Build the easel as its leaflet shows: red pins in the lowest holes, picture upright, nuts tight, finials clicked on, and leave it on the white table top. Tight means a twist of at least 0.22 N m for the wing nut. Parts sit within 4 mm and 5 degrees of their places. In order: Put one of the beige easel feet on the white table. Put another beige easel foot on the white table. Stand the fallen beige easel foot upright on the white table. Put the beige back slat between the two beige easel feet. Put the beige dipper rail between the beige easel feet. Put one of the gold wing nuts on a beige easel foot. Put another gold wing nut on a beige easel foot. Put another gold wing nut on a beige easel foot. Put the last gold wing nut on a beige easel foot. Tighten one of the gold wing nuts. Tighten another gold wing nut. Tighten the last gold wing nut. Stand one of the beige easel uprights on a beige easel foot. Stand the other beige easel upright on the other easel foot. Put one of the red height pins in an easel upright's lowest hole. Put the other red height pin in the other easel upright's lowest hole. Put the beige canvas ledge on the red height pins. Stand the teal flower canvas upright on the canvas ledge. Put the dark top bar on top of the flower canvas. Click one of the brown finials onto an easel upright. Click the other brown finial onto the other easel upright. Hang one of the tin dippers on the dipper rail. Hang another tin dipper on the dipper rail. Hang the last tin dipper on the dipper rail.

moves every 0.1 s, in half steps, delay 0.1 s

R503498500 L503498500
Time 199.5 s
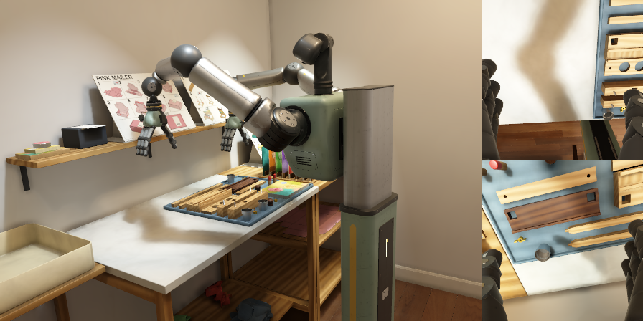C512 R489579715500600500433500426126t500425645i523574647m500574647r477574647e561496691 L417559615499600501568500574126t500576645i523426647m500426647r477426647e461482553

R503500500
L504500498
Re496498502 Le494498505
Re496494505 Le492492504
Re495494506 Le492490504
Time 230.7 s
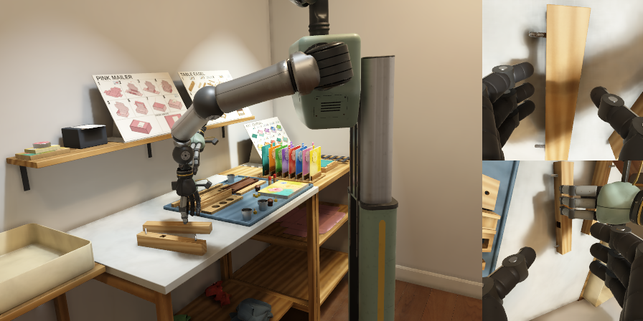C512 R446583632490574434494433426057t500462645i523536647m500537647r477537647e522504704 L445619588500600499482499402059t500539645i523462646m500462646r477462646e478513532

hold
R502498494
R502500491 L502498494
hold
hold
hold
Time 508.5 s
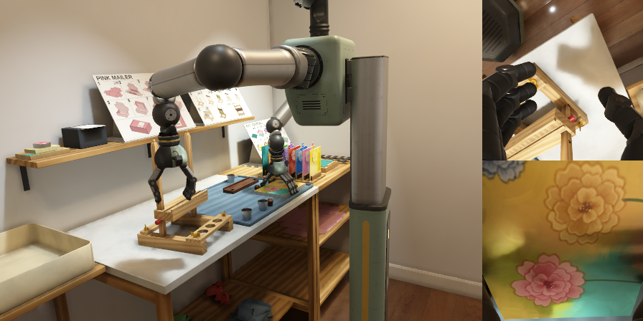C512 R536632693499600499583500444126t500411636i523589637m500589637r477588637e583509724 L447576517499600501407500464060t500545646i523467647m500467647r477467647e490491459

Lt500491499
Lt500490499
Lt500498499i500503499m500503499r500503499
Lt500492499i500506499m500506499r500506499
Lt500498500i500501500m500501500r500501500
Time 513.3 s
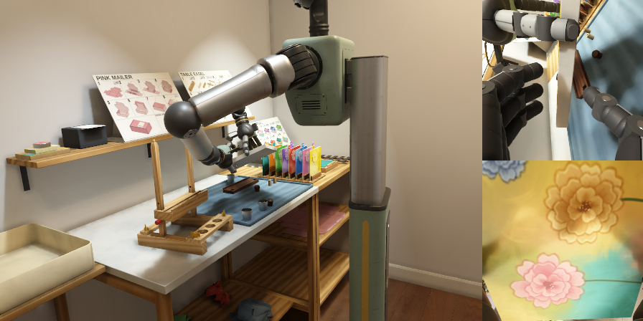C512 R509581658527589463532528591126t500411636i523589637m500588637r477587638e551488717 L487579641533527591528589463039t500530645i523473646m500474646r477473647e461524508

L515510537500502497500t500496500i500505500m500505500r500505500
L512506527t500496500i500505500m500505500r500505500
L507504513t500496500i500505500m500505500r500505500
Lt500496500i500505500m500505500r500505500
Lt500496500i500505500m500505500r500505500
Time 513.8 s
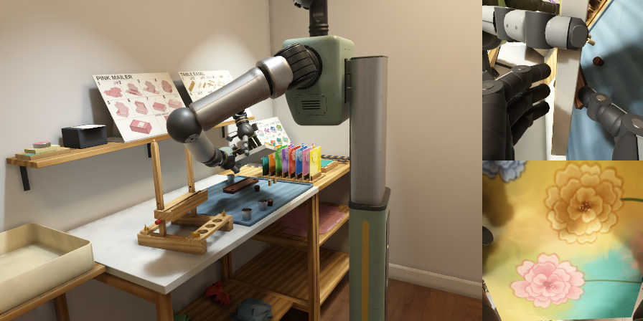C512 R509581658527589463532528591126t500411636i523589637m500588637r477587638e551488717 L490582648535526590530588463026t500524645i523480646m500481646r477480647e461527514

L501498498t500496500i500505500m500505500r500505500
Lt500496500i500505500m500505500r500505500
Lt500496500i500505500m500505500r500505500
Lt500496500i500505500m500505500r500505500
Lt500497499i500502499m500502499r500502499
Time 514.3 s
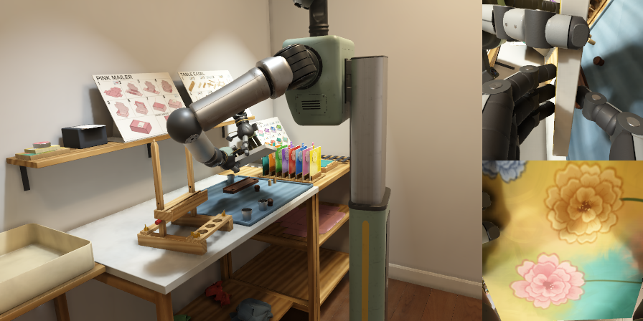C512 R509581658528589463532528591126t500411636i523589637m500588637r477587638e551488717 L489582648535526590530588463015t500520645i523487647m500487647r477487647e461527515

Lt500489496i500505498m500505498r500505498
Lt500482492i500509496m500509496r500508496
Lt500480491i500511496m500510496r500510496
Lt500480491i500512495m500511495r500511495
Lm500511496r500511496
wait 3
Rt500509505i500497502m500496503r500493504
Rt500501500i500500501m500500501r500500501
Rt500499500i500501500m500500499r500501500
Rt500499499i500500499m500500499r500500499
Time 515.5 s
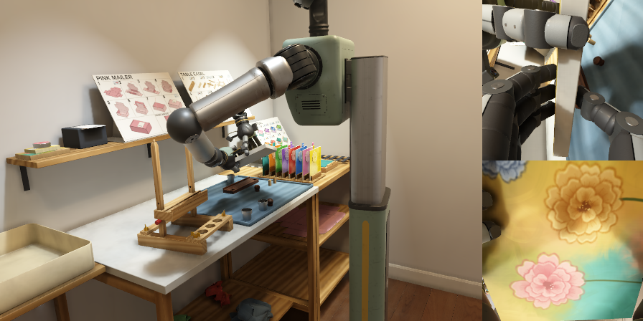C512 R509581658528589463532528591126t500411635i523590637m500590637r477589637e551488717 L489582648535526590530588463012t500518644i523488646m500488646r477488646e461527515

Ri500501499r500501499
Rt500498498i500502498m500503498r500502498
Rt500495496i500506497m500507497r500506497
Rt500490492i500510494m500511493r500511493
Ri500509495m500509495r500510494
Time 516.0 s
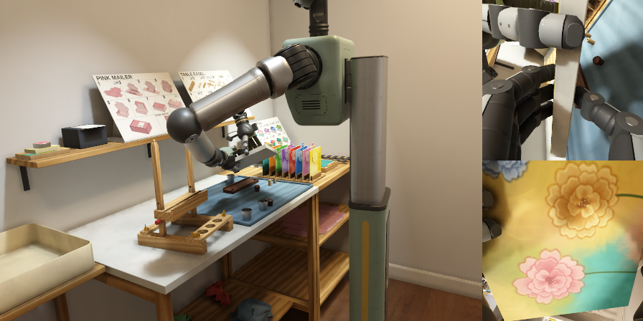C512 R509581658527589463532528591126t500407633i523593634m500594634r477593635e551488717 L489582648535526590530588463012t500518644i523488646m500488647r477488647e461527515

Rt500493495
Rt500496497m500502499
hold
R499488502
R493470510e498480499
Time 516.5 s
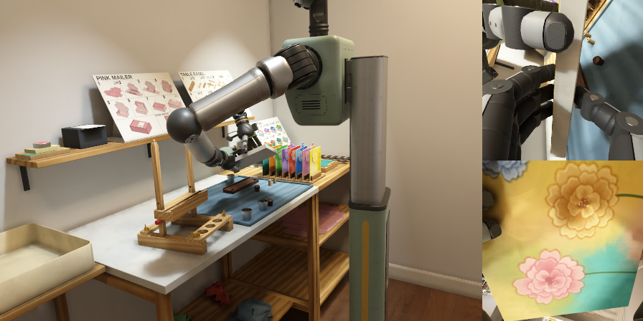C512 R509580658527589463532528590126t500399627i523601630m500601630r477601630e551487717 L489582648535526590530588463012t500518644i523488646m500488647r477488647e461527515

R487450517e498454496
R483436525e496440489
R494444541506506502500e515440497
R520470566519516505500e547460514
R544496584528524509500e575482524 L503494492499502504500
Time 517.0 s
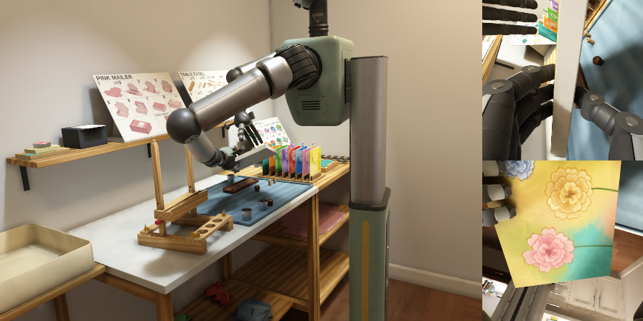C512 R507568667525590465535525590126t500399626i523601630m500601630r477601630e553476717 L489582648535526590530588463012t500518644i523488646m500488647r477488647e461527515

R558516592533530513500 L505490481498504509500e492476491
R560524593533532513500 L497464470497508518500
R556522588532532514500 L487424465495514526500
R549520575527528513500 L482398458492518534500
R541516559522522511500 L480388454491518538500
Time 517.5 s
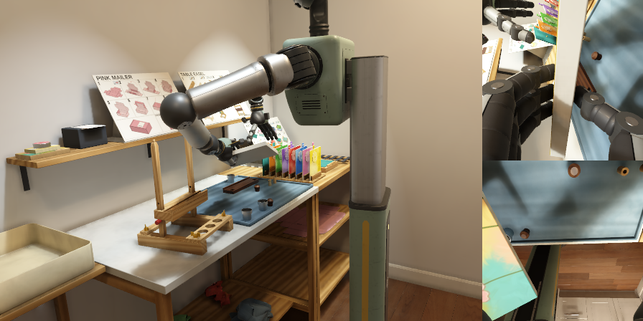C512 R522573694505599490560505580126t500399626i523601630m500601630r477601630e583478725 L487568641536538585508590457012t500518644i523488646m500488647r477488647e457511508

R532512544517516508500 L478382453490520540500e495386464
R523508530512512507500 L478382450488524542500e500384470
R512504517508508503500 L474390445489530544500e509386474
L470406437486536547500
L468422433485540549500
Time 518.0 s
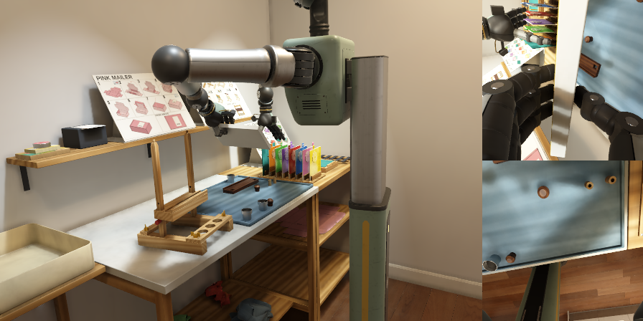C512 R527576702500600499568501574126t500399626i523601630m500601630r477601630e592481725 L480539626535561571460578452012t500518644i523488646m500488647r477488647e459481499

L468434433484544548500
L468444433482548547500
L471458433482550544500t500482493i500511496m500512495r500512495e520420513
L468470433481552541500
L470482434479554537500
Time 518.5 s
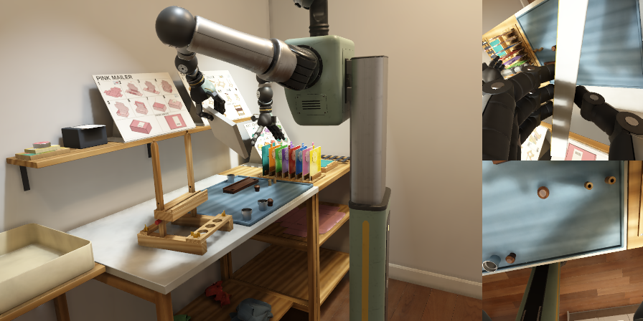C512 R526576702500600499567501574126t500399626i523601630m500601630r477601630e592481725 L472527607529584545415545471012t500518644i523488647m500488647r477488647e465460499

L468500433477556533500
R501498498 L468522433477558530500
L468548433477560527500e504462544
L471576433476560522500e497476550
L468590440477556517500e488492556
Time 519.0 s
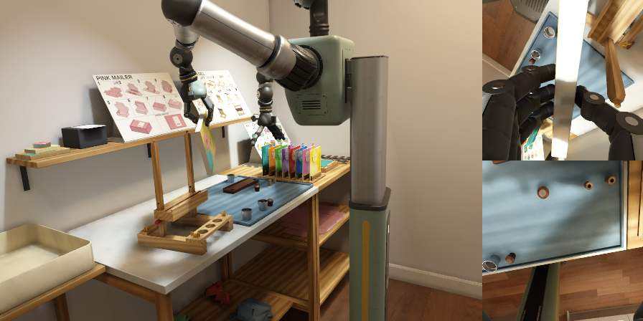C512 R526576702500600499567501574126t500399626i523601630m500601630r477601630e592481725 L463537589520597513403518516013t500518644i523488647m500488647r477488647e467450508

L461592452479548517500e481504558
L456580472486536515500
L452560494492520511500e474530543
L460540507497508508500e477536530
L471524508
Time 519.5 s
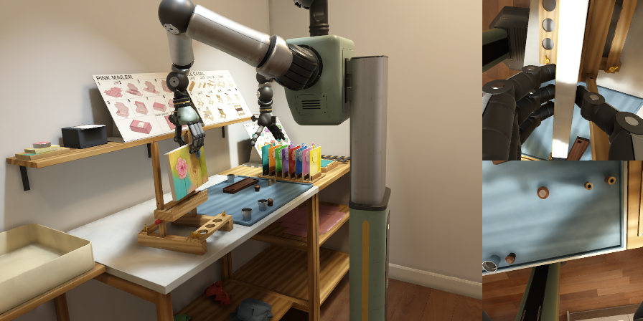C512 R526576702500600499567501574126t500399626i523601630m500601630r477601630e592481725 L450557584510599496409511541013t500518644i523488647m500488647r477488646e461455519

L484510505
hold
hold
hold
L501498498
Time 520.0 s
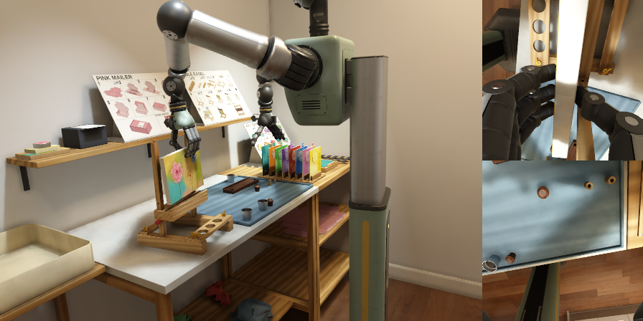C512 R526576702500600499567501574126t500399626i523601630m500601630r477601630e592481725 L448558585510599497409510541013t500518644i523488647m500488647r477488646e460456520

hold
hold
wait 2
L498504499497502498500
R500498497 L494508501494502495500
L494510501494502495500
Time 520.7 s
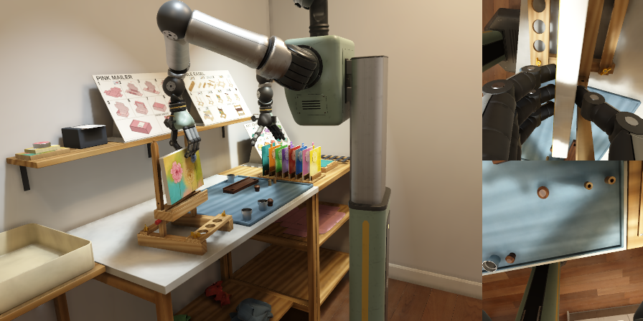C512 R526576702500600499567501574126t500399626i523601630m500601630r477601630e592481725 L448559585511599495410512541013t500518644i523488647m500488647r477488646e460457523

R501498498 L496506499495502496500
L498502496
L501498496497500500500
L502498497
L502498497500500500500
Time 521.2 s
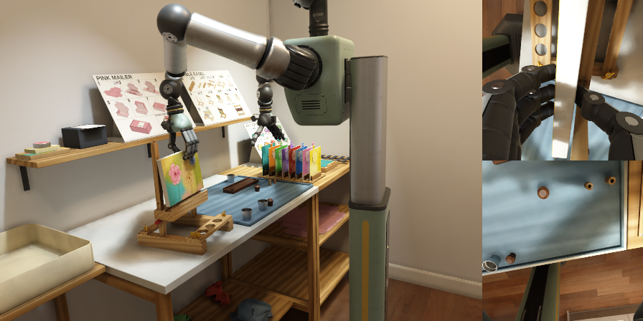C512 R526576702500600499567501574126t500399626i523601630m500601630r477601630e592481725 L447560585513599491410516542013t500518644i523488647m500488647r477488646e459457526

L501500498
L501504498
L500506497
L500508497498500499500
L502510497
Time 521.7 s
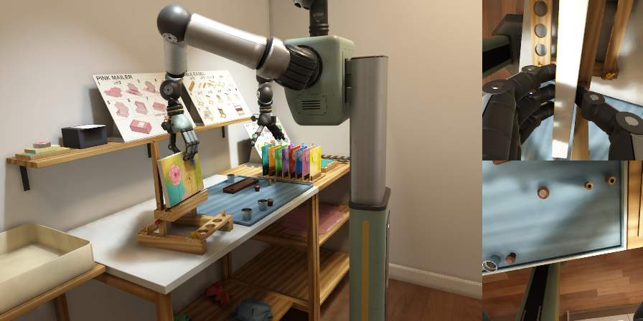C512 R526576702500600499567501574126t500399626i523601630m500601630r477601630e592481725 L446562585514599492410516542013t500518644i523488647m500488647r477488646e459458527

L502510497498500499500
L500510497
L498508499
L501508498498500499500
L501504498
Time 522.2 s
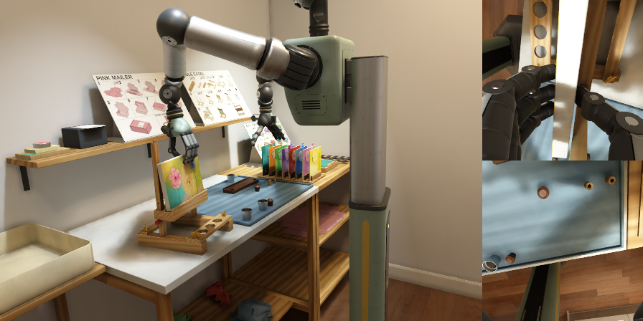C512 R526576702500600499567501574126t500399626i523601630m500601630r477601630e592481725 L446565585515598491411517541013t500518644i523488647m500488647r477488646e458460528

L501498498500500500500
L502498497
hold
hold
hold
